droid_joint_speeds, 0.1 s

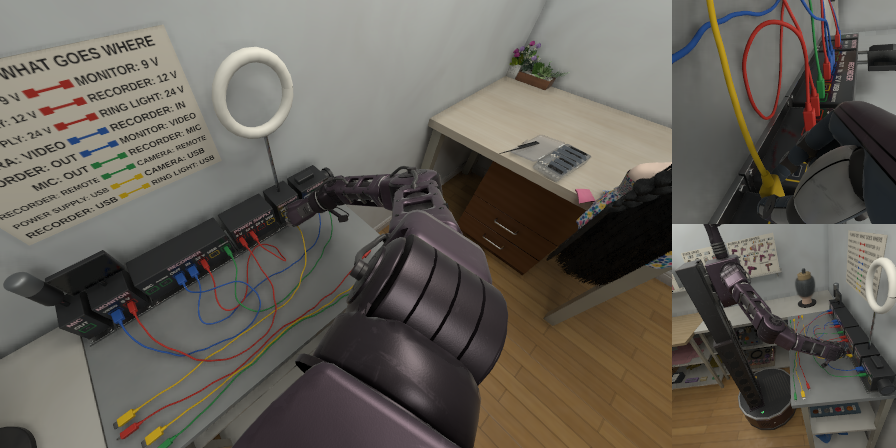R joints 16 63 -44 60 -29 36 27, 465 -441 57, 62 -18 -76, 31 95 3, 5, tips 11 27 105, 13 52 106, 6 37 55, -8 35 49, -18 34 44. Torso joints 734. Base. Head -59 52. Camera 88 -68 698, 31 -53 -79, -86 -51 0

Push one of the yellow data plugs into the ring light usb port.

[0.00, 0.00, 0.00, 0.00, 0.00, 0.00, 0.00, 1.00, 0.000, 0.000, 0.000, 0.000, 0.000, 0.000, 0.000, 0.000, 0.000, 0.000, 0.000, 0.000, 0.000, 0.000, 0.000, 0.000, 0.000, 0.000, 0.00, 0.00, 0.00]
